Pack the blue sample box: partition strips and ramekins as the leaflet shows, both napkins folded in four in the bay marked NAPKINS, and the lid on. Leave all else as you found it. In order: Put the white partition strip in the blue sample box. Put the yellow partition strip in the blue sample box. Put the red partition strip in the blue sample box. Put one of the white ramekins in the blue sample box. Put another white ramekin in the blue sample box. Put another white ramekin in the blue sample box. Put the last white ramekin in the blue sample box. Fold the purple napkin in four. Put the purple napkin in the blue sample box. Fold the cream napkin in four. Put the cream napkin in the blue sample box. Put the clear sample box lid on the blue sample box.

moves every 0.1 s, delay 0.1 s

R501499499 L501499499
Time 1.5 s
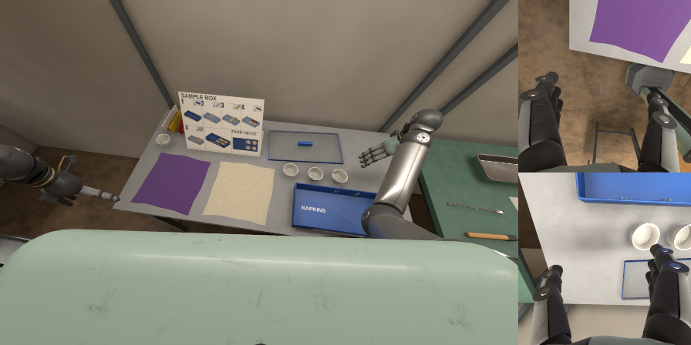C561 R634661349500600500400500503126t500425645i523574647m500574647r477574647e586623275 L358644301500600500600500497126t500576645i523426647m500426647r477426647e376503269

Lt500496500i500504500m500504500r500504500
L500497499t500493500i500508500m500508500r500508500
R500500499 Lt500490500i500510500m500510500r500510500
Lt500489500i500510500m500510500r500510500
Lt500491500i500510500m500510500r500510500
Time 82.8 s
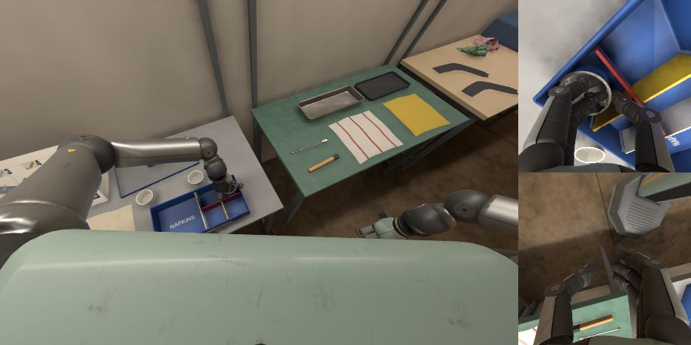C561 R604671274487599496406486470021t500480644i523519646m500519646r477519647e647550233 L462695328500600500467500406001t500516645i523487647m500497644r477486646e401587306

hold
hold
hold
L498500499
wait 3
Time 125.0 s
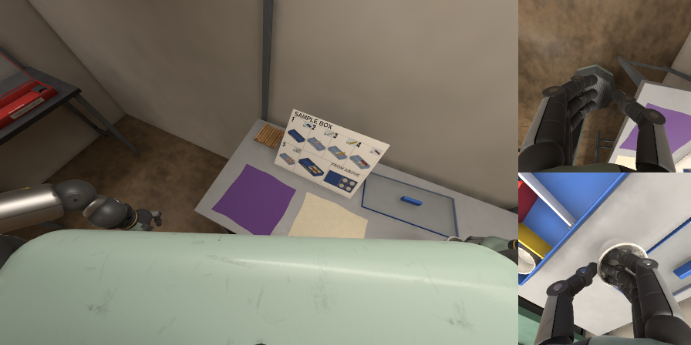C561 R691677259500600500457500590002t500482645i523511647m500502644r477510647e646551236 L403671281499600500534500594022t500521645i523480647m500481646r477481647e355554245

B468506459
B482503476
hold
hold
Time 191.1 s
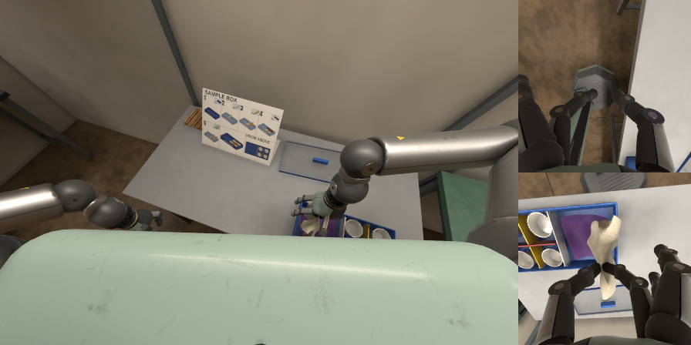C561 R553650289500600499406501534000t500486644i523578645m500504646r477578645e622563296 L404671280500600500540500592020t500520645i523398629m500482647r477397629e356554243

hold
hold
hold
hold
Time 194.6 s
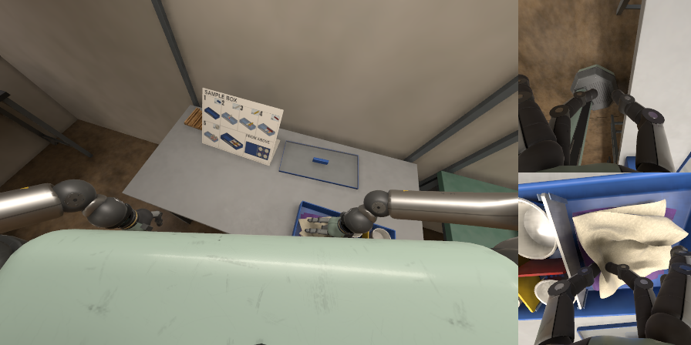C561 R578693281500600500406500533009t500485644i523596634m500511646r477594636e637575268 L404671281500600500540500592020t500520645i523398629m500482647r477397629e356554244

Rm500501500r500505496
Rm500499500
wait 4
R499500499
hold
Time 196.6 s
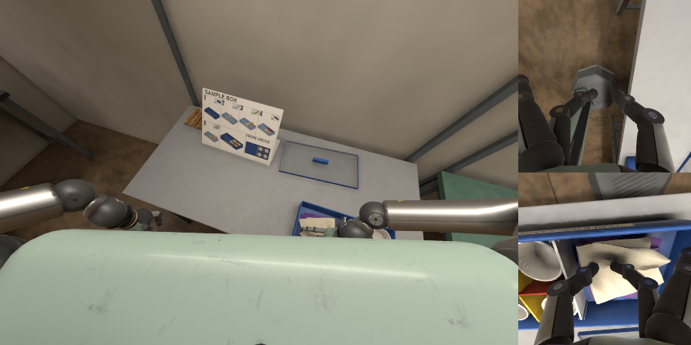C561 R572693271500600500406500533016t500482645i523602630m500516647r477602629e636578268 L404671281500600500540500592020t500520645i523398629m500482647r477397629e356554244

R501518499
R500516499
R500510499
hold
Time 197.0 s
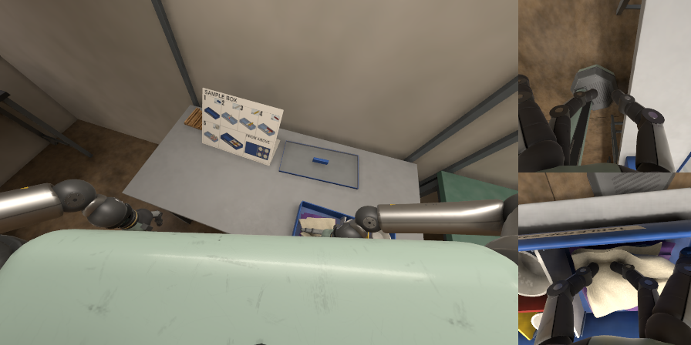C561 R572701271501600500406501534016t500482645i523602630m500516646r477602629e634582269 L404671281500600500540500592020t500520645i523398629m500482647r477397629e356554244

hold
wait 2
R501490499
R501480499
R500474499
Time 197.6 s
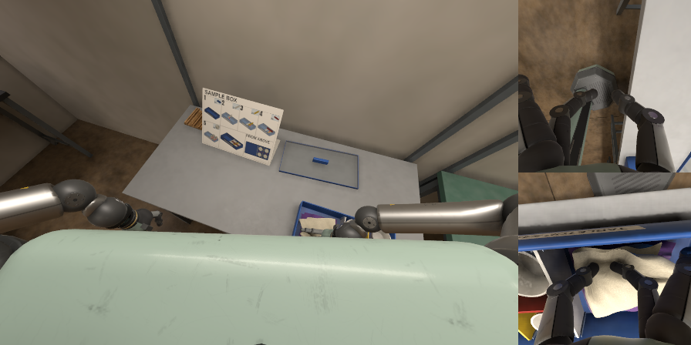C561 R572699271501600500406501534016t500482645i523602630m500516646r477602629e635582269 L404671281500600500540500592020t500520645i523398629m500482647r477397629e356554244

R501470499
R501464499
R501462499e506481501
R500467499
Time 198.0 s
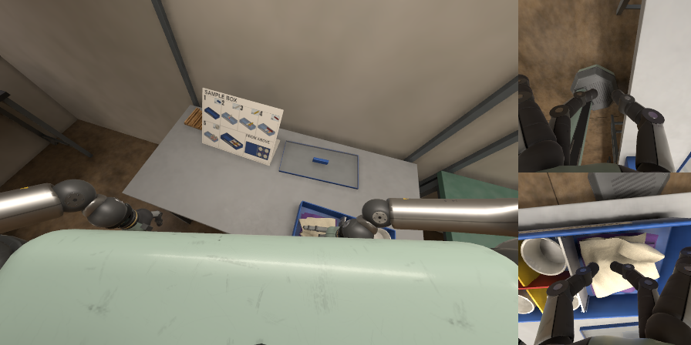C561 R572686271500600500406500534016t500482645i523602630m500516647r477602629e638575266 L404671281500600500540500592020t500520645i523398629m500482647r477397629e356554244

R500476499
R501488499
R501496499
hold
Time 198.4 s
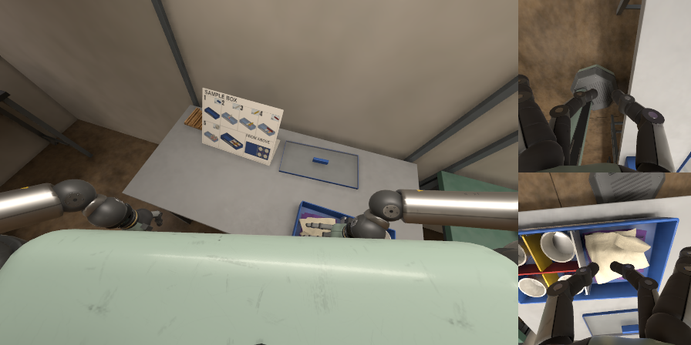C561 R572675271500600500406500534016t500482645i523602630m500516647r477602629e640570266 L404671281500600500540500592020t500520645i523398629m500482647r477397629e356554244

hold
hold
Rt500492503i500496503m500508503r500497503
Rt500476505i500488509m500527505r500488509
Rt500454503i500479514m500543503r500478514
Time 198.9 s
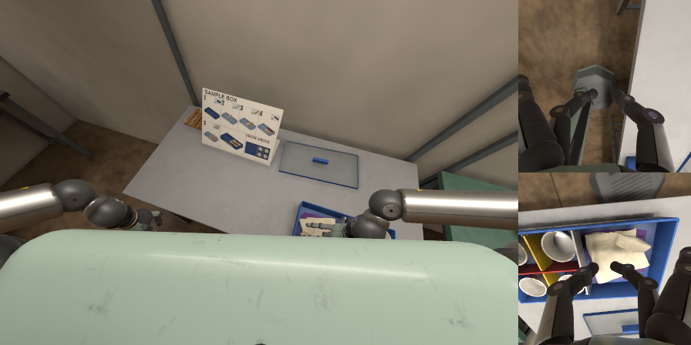C561 R572675271500600500406500534019t500481646i523601630m500518647r477602630e639570267 L404671281500600500540500592020t500520645i523398629m500482647r477397629e356554244

Rt500453498i500477513m500543498r500478513
Rt500462495i500483509m500531496r500483509
Rt500478494m500519495
Rr500495502
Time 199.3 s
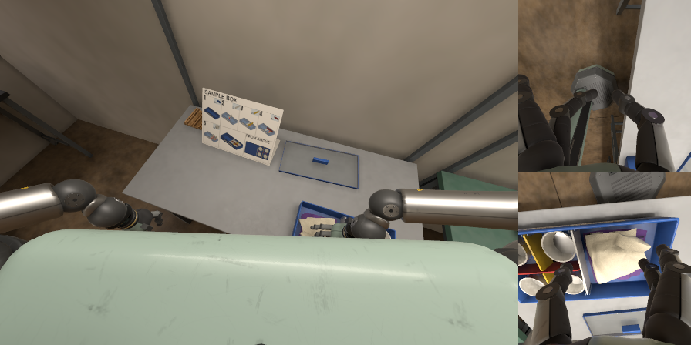C561 R572675271501600500406500534112t500435648i523578645m500564649r477579645e639570267 L404671281500600500540500592020t500520645i523398629m500482647r477397629e356554244

Rt500496498
R500500501500499500500t500499499i500497500m500500499r500498500
R501501509500495500500t500504500i500494500m500495500r500495500
R503501521500490500500t500507500i500492500m500492500r500492500
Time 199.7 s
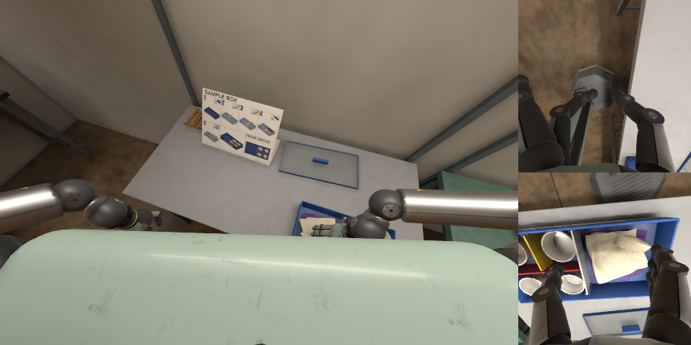C561 R572675271501600500406501533126t500426645i523573647m500573646r477573647e639570267 L404671281500600500540500592020t500520645i523398629m500482647r477397629e356554244

R505503536500483501500t500510500i500491500m500490500r500490500
R505504548500478501500t500510500i500490500m500490500r500490500
R506504554500475501500t500508500i500490500m500489500r500490500
R506504555500474501500t500507500i500489500m500489500r500490500e489494524
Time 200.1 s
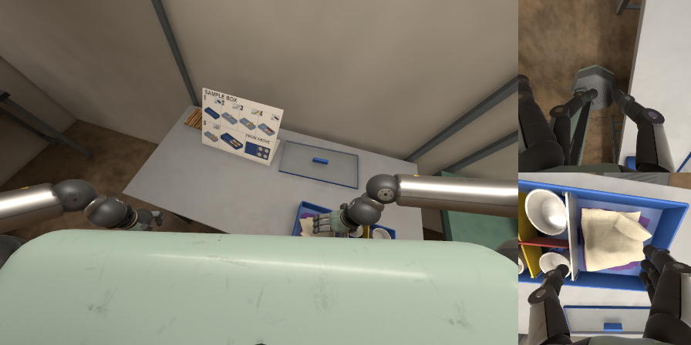C561 R574677286500600499401500511108t500436646i523562647m500561647r477562647e638569272 L404671281500600500540500592020t500520645i523398629m500482647r477397629e356554244

R507504555500474501500t500506500i500489500m500489500r500489500
R507504555500474501500t500506499i500489500m500489500r500489500
R506504554500475501500t500507499i500489500m500489500r500489500
R506504554500475501500t500508499i500489500m500489500r500489500
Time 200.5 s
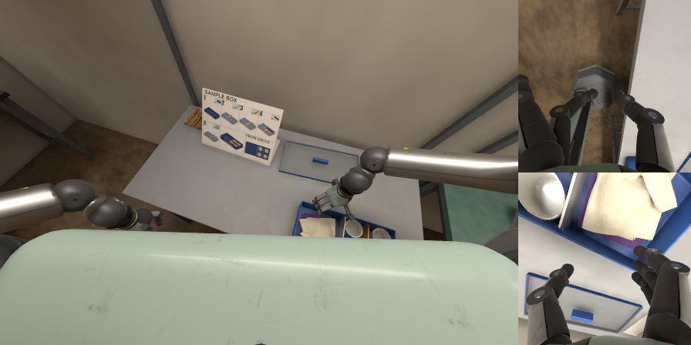C561 R576678310498600498404498472087t500443646i523549647m500548647r477549647e633567281 L404671280500600500540500592020t500520645i523398629m500482647r477397629e356554243

R507503555500474501500t500509500i500489500m500488500r500489500
R507503554500474500500t500510500i500489500m500488500r500489500e474498531
R506504555500474500500t500510500i500488500m500488500r500489500e469497534
R506504556500474501500t500510500i500489500m500495500r500489500e466498533
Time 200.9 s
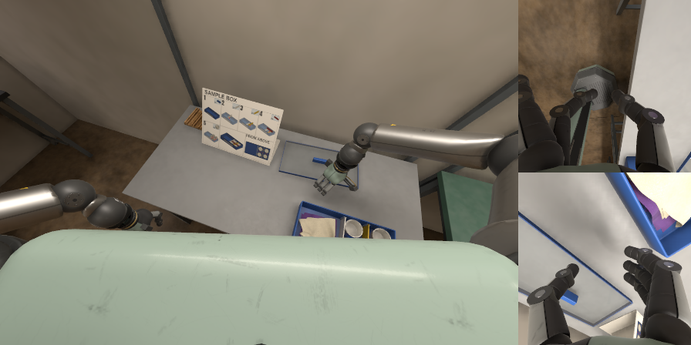C561 R579680333498600496421496439065t500452645i523536647m500534647r477536647e623567293 L404671280500600500540500592020t500520645i523398629m500482647r477397629e356554243

R507504554500474501500t500510500i500494500m500495500r500494500
R507504555501474501500t500511500i500496500m500496500r500496500
R507504553501476500500t500511500
R507503547500478500500t500503499i500497499r500497499
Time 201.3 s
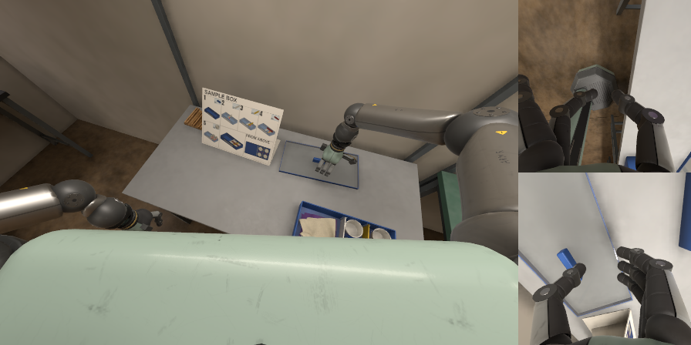C561 R582682358497600494451494413046t500463645i523526647m500527647r477527647e607567306 L404671280500600500540500592020t500520645i523398629m500482647r477397629e356554243

R505501534500484500500t500512497i500493498m500493498r500492498
R503499520501490500500t500503500i500501500m500500499r500500499
R503499508t500501500i500501500m500501500r500501500
Rt500500501i500503501m500503501r500503501
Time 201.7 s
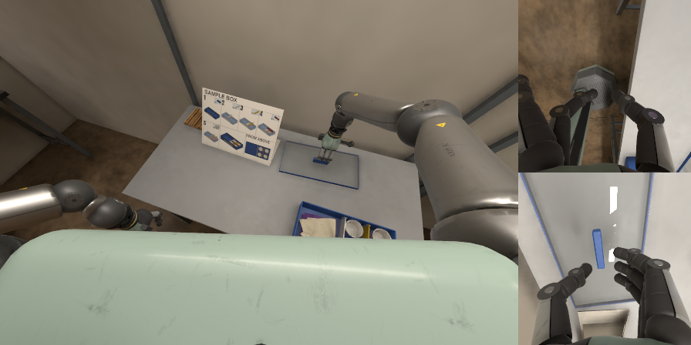C561 R583683373498600493474493404031t500473644i523522646m500522646r477522646e590570314 L404671280500600500540500592020t500520645i523398629m500482647r477397629e356554242

R502500498r500502501
hold
R501501499t500501500i500501500
R503509499
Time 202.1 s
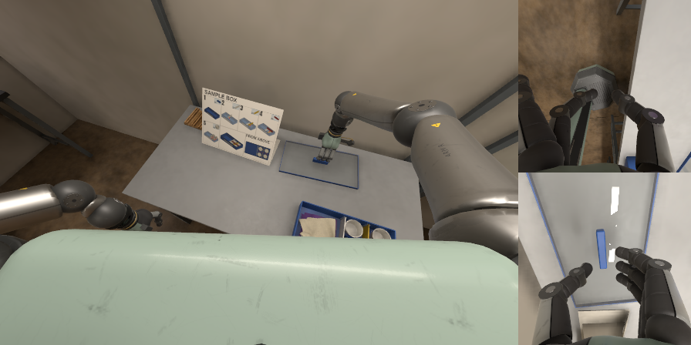C561 R584683374498600494474493404035t500472645i523524647m500525647r477525647e589571315 L404671280500600500540500592020t500520645i523398629m500482647r477397629e356554243

R505517497
R504519497
R503517498500501500500
R502515498
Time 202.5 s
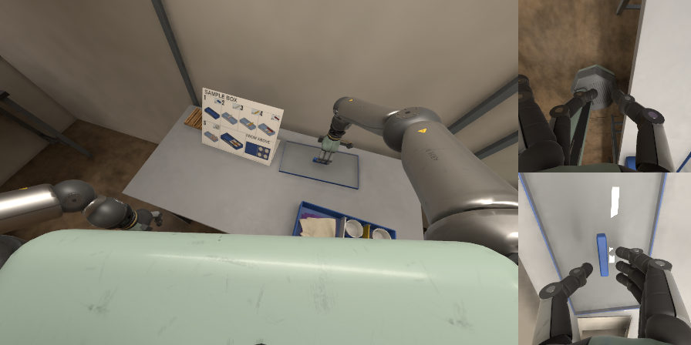C561 R585690373498600493474493404034t500473645i523525647m500525647r477525647e585576314 L404671280500600500540500592020t500520645i523398629m500482647r477397629e356554243

R501514498
R501513498
R501511499
R500506498
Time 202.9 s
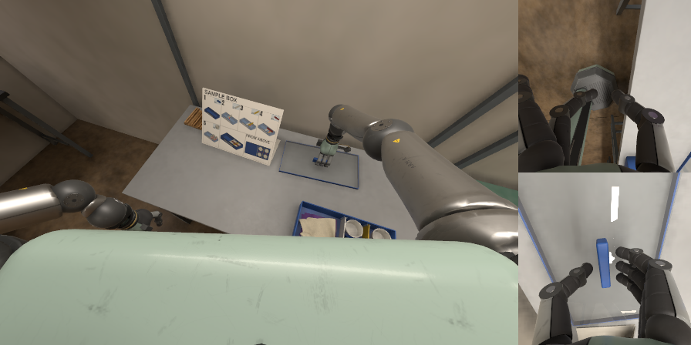C561 R585696373498600493473493404034t500473645i523525647m500525647r477525647e577584314 L404671280500600500540500592020t500520645i523398629m500482647r477397629e356554243

R500501498501500500500
hold
hold
hold
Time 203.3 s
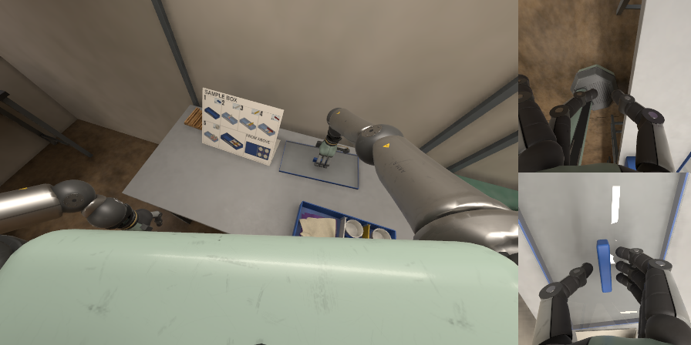C561 R585698374498600494473494404034t500473645i523525647m500525647r477525647e574586313 L404671280500600500540500592020t500520645i523398629m500482647r477397629e356554243

hold
R501498497
hold
R502498497
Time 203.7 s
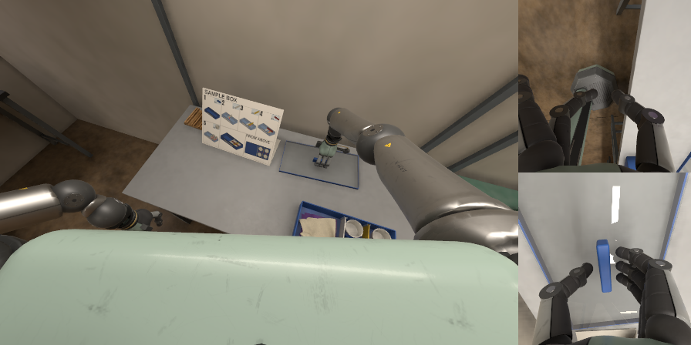C561 R586698374499600494473494404034t500473645i523525647m500525647r477525647e575586313 L404671280500600500540500592020t500520645i523398629m500482647r477397629e356554243

hold
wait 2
Rt500503500i500496500m500497500r500496500
R500499497t500504500i500495500m500495500r500495500
Rt500504500i500495500m500495500r500494500
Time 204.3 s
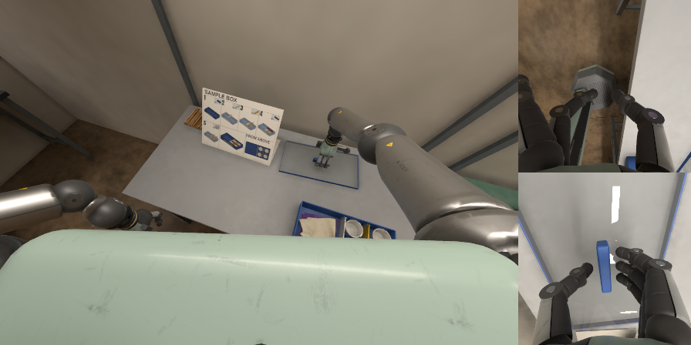C561 R586698373499600494473494404033t500474645i523524647m500524647r477524647e575585313 L404671280500600500540500592020t500520645i523398629m500482647r477397629e356554243

Rt500504500i500495500m500495500r500494500
Rt500504500i500495500m500495500r500494500
Rt500504500i500495500m500495500r500494500
Rt500504500i500495500m500495500r500494500
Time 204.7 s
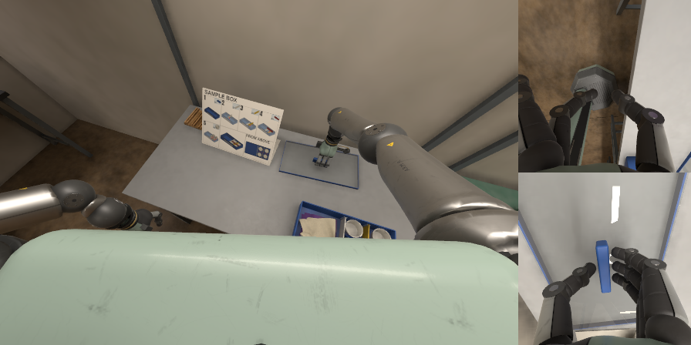C561 R586698373498600494473494404022t500478645i523518647m500518647r477517647e576585313 L404671280500600500540500592020t500520645i523398629m500482647r477397629e356554243

Rt500504500i500495500m500495500r500494500
Rt500504501i500495500m500495500r500499500
Rt500499500i500494500m500495500
Rt500505498i500497499m500497499r500495498
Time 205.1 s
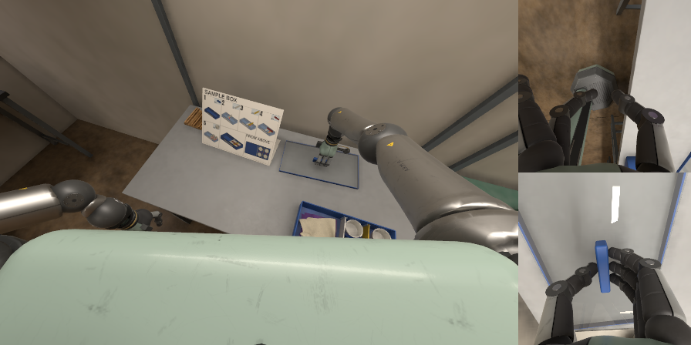C561 R586698373499600494473494404014t500482645i523513647m500513647r477513647e576585313 L404671280500600500540500592020t500520645i523398629m500482647r477397629e356554243

Rt500518492i500491496m500491496r500488496
Rt500530484i500485493m500486493r500483493
Rt500532481i500483492m500484492r500482492
R501494497t500532482r500482492
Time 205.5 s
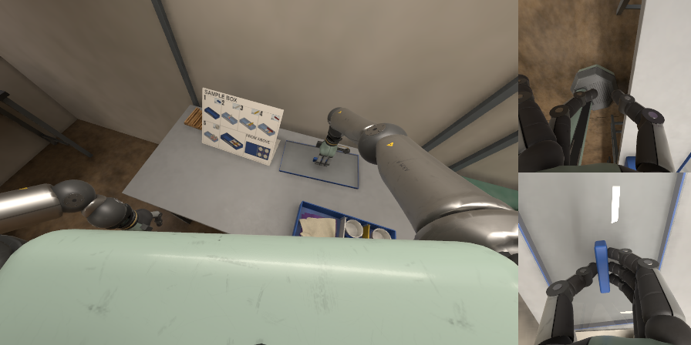C561 R586698373498600494473494404010t500483644i523511647m500511646r477511647e576585313 L404671280500600500540500592020t500520645i523398629m500482647r477397629e356554243

R501485497i500483492m500483492
R501473498r500481491
R501461499
R501454497
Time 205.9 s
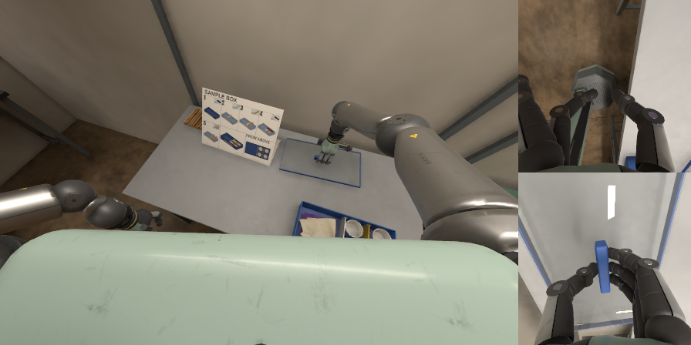C561 R586691373499600494474494404010t500484644i523511647m500511646r477511647e583579314 L404671280500600500540500592020t500520645i523398629m500482647r477397629e356554242

R501449494
R501458483
R502475469
R503490458499501501500
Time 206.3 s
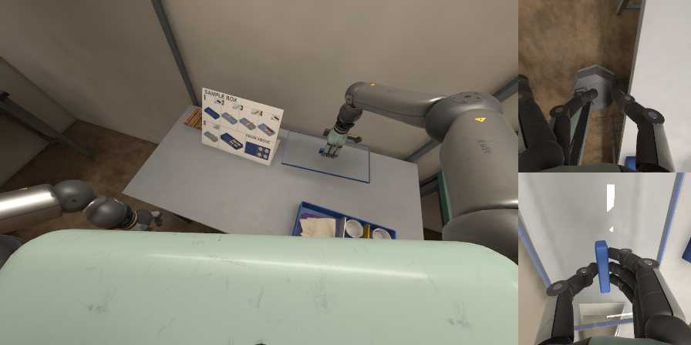C561 R586672369499600494474494404010t500484644i523511647m500511646r477511647e600564311 L404671280500600500540500592020t500520645i523398629m500482647r477397629e356554242

R503496455
R502499455500501500500e530495478
R502499455500501500500e528495477
R502498456e524497479
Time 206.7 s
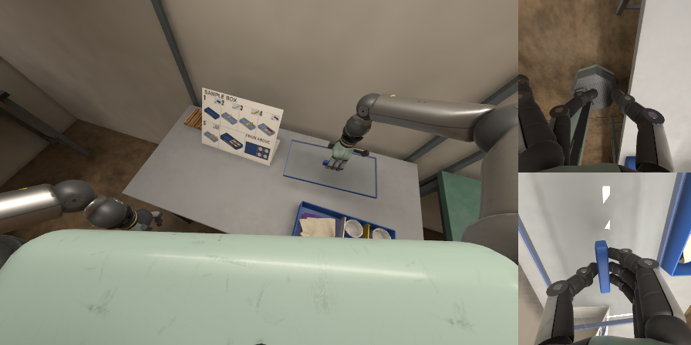C561 R587671350499600495472494404010t500484644i523511647m500511646r477511647e616560301 L404671280500600500540500592020t500520645i523398629m500482647r477397629e356554243

R502499456499501501500
R502499456
R503499455500501500500
R503499456500501500500
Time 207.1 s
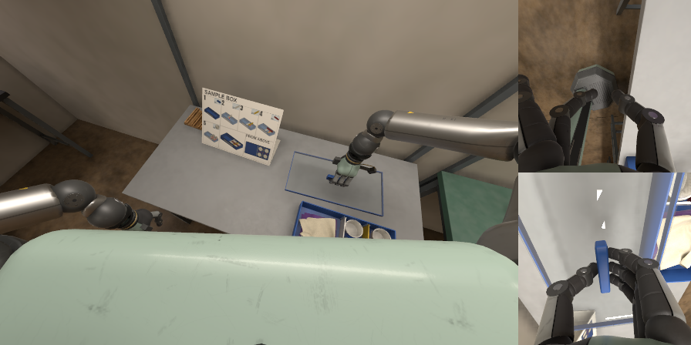C561 R588671331498600494471494404010t500484644i523511647m500511646r477511647e628559290 L404671280500600500540500592020t500520645i523398629m500482647r477397629e356554243

R503499455
R502499457499501500500
R502499456499502500500e514499476
R503499456e514498474
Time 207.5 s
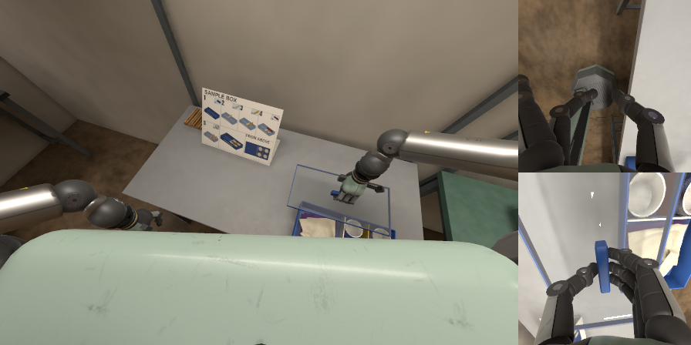C561 R588672313499600494469494405010t500484644i523511647m500511646r477511647e635560279 L404671280500600500540500592020t500520645i523398629m500482647r477397629e356554243

R503498455500501501500e513497472
R502498456
R502499456
R502499456500501500500
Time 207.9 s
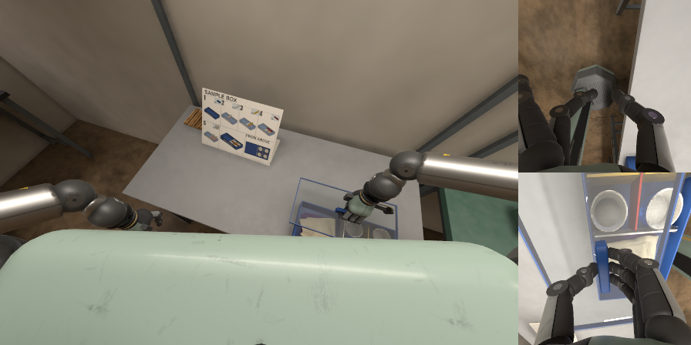C561 R589672294498600494468494405010t500484644i523511647m500511646r477511647e641558266 L404671280500600500540500592020t500520645i523398629m500482647r477397629e356554243

R502499458
R502499465499501500500
R502499475
R501498487
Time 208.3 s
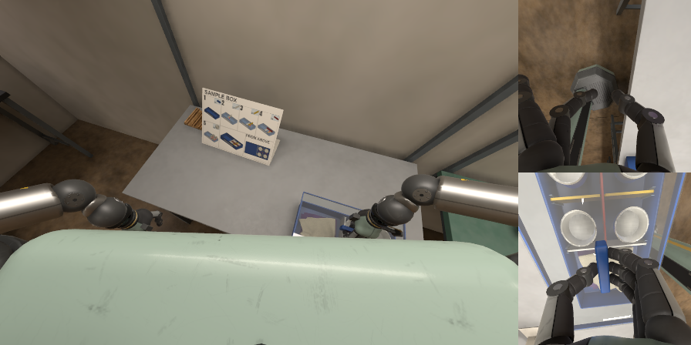C561 R590672278498600494467493406010t500484644i523511647m500511646r477511647e645558254 L404671281500600500540500592020t500520645i523398629m500482647r477397629e356554244

hold
hold
R500499499
hold
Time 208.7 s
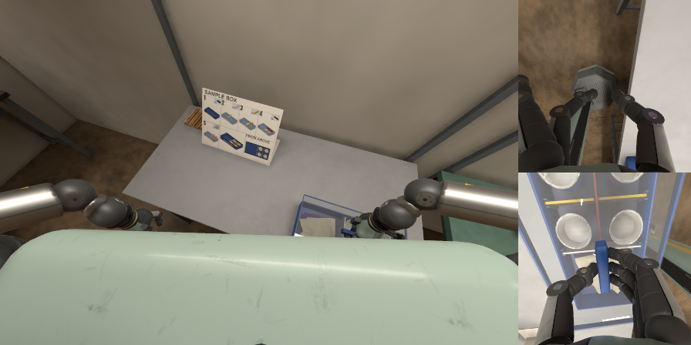C561 R591672276498600493467493406010t500484644i523511647m500511646r477511647e646558251 L404671281500600500540500592020t500520645i523398629m500482647r477397629e356554244

hold
R500499499501500500500
R499499500
R499499500
hold
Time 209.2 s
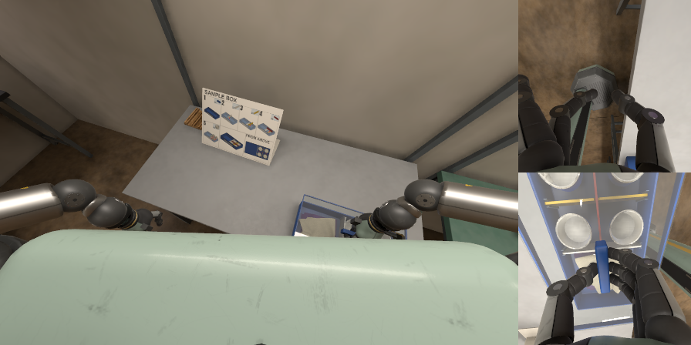C561 R590672276498600494467494406010t500484644i523511647m500511646r477511647e646558251 L404671281500600500540500592020t500520645i523398629m500482647r477397629e356554244

hold
hold
R499508498499500500500
R499517497
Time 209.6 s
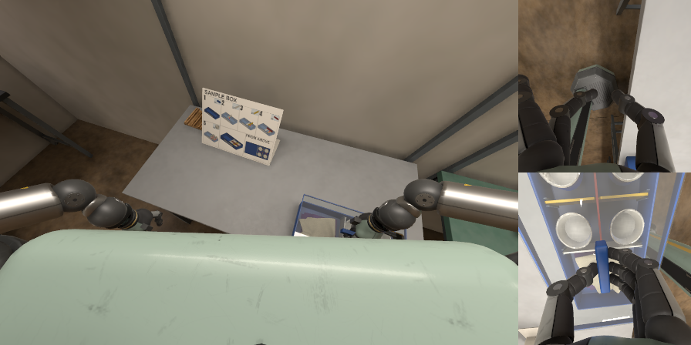C561 R590673276498600494467494406010t500484644i523511647m500511646r477511647e646558251 L404671281500600500540500592020t500520645i523398629m500482647r477397629e356554244

R499517497499500500500
R500512499
R500510499
R500508499
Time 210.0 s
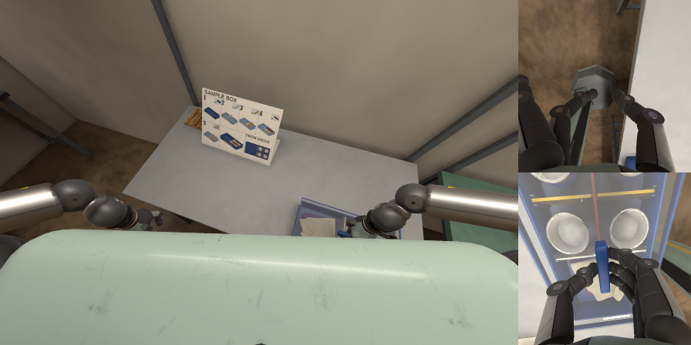C561 R590680275498600492467492406010t500484644i523511647m500511646r477511647e644561255 L404671281500600500540500592020t500520645i523398629m500482647r477397629e356554243

R500508498
R500508498
R499507499
R500505500
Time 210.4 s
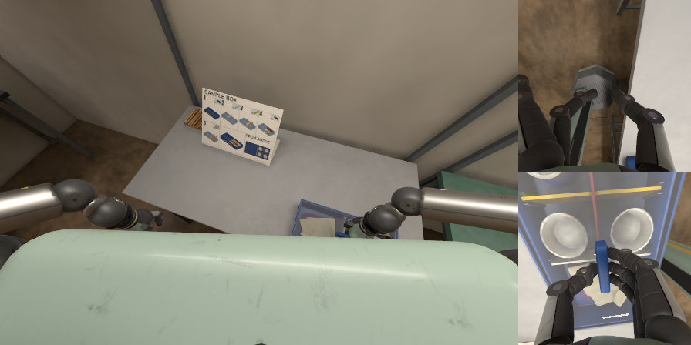C561 R590684275498600492467492406010t500484644i523511647m500511646r477511647e644563257 L404671281500600500540500592020t500520645i523398629m500482647r477397629e356554244

R500502499
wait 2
Rt500530483i500482491
R501502499t500524489i500486494m500487495r500486494
Rt500508497i500495498m500496498r500495498
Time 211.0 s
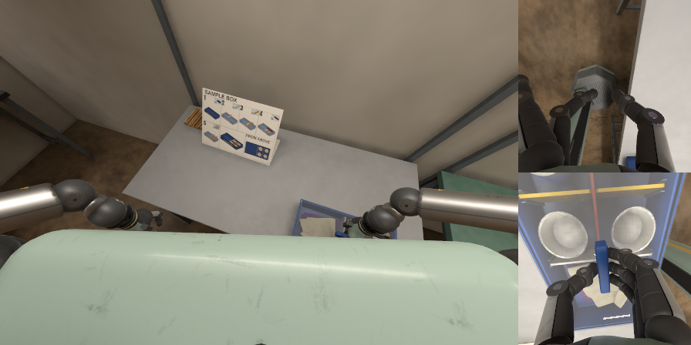C561 R590685276498600493467492406010t500483644i523511647m500511646r477511647e644564258 L404671281500600500540500592020t500520645i523398629m500482647r477397629e356554244

R501501499t500499500i500501500m500501500r500501500
hold
R501500498i500501500
Rt500499500m500501500r500501500
Rt500497500i500503500m500503500r500503500
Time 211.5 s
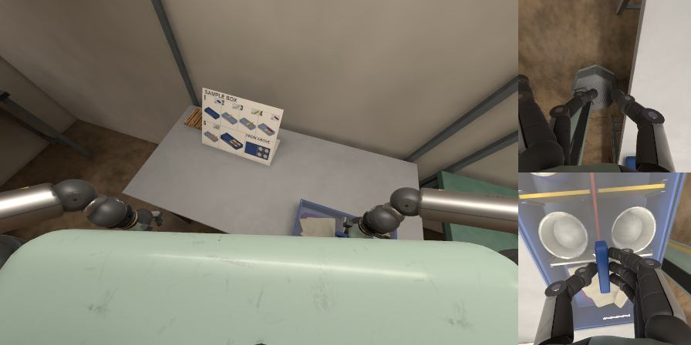C561 R590685275498600493467492406014t500481644i523513647m500513647r477513647e644564258 L404671281500600500540500592020t500520645i523398629m500482647r477397629e356554244

R500500499t500493500i500508500m500509500r500509500
Rt500490500i500509500m500509500r500510500
Rt500490501r500507500
Rt500491501
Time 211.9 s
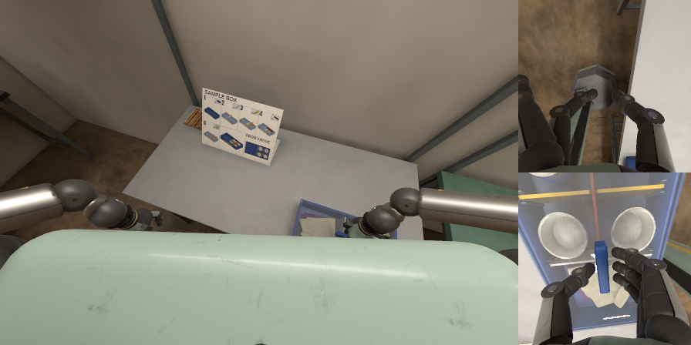C561 R590685275498600492467492406028t500475644i523520647m500521647r477521647e644564258 L404671281500600500540500592020t500520645i523398629m500482647r477397629e356554244

Rt500493501
Rt500494501
hold
hold
R501492499t500497501
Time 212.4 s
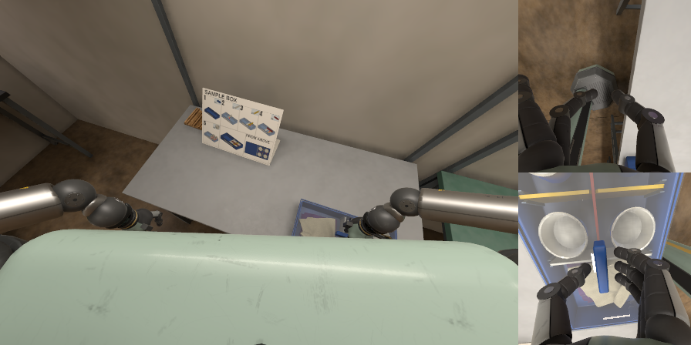C561 R590685275498600493467492406035t500470645i523523647m500523647r477523647e644564258 L404671281500600500540500592020t500520645i523398629m500482647r477397629e356554244

R501481499t500498501
R500470499t500503500
R501461499t500501500i500504500m500504500r500504500
R512460495t500498500i500508500m500508500r500508500
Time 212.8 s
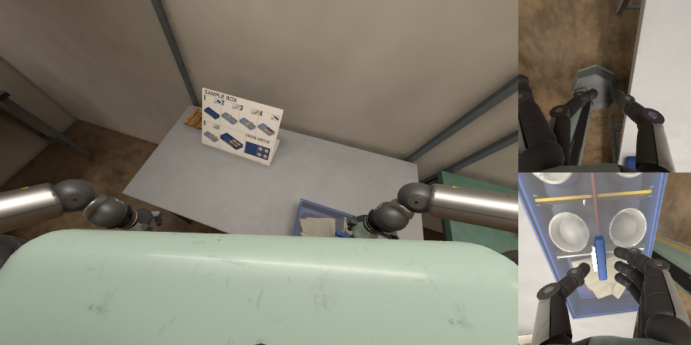C561 R590675275498600493467492406036t500469645i523523647m500523647r477523647e645561254 L404671281500600500540500592020t500520645i523398629m500482647r477397629e356554244

R526465490t500493500i500511500m500511500r500510500
R538474485t500490500i500512500m500511500r500511500
R544482483m500509500r500509500
R538489485t500496500m500505500
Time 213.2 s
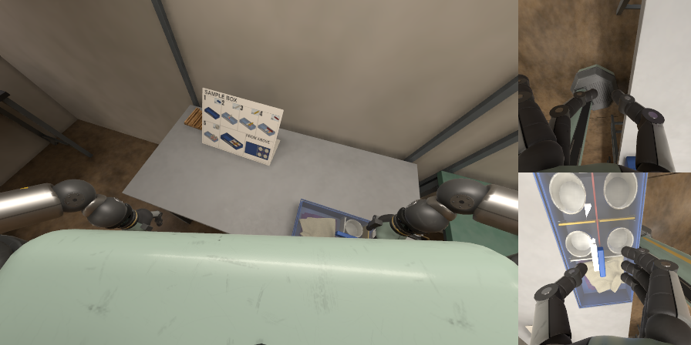C561 R602661271498600493467492406054t500463645i523535647m500534647r477534647e648553234 L404671281500600500540500592020t500520645i523398629m500482647r477397629e356554244

R527493489
R514496495
R505498498
hold
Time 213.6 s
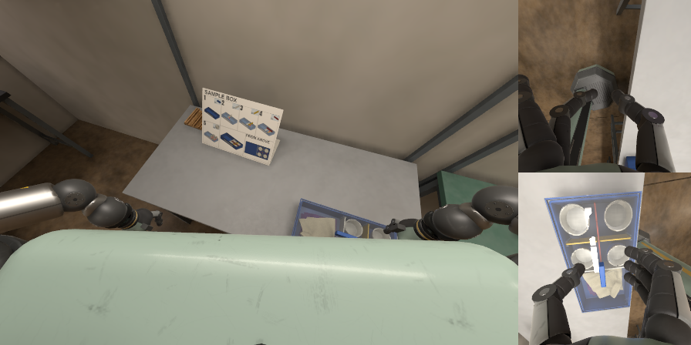C561 R612659267497600492467492406059t500460645i523538647m500537647r477538647e646549220 L404671281500600500540500592020t500520645i523398629m500482647r477397629e356554244

hold
hold
hold
hold
